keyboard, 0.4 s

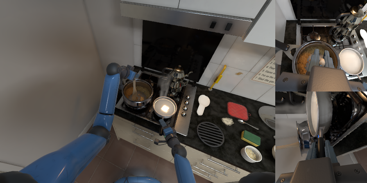R 162 759 365, -22 36 91, 27 92 -29, 23. L -11 544 601, 48 66 58, 77 0 -64, 14. Base. Head 0 50. Camera 911, 0 77 64, 100 0 0

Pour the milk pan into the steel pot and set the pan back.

R> x22 L> d32 w2 x13
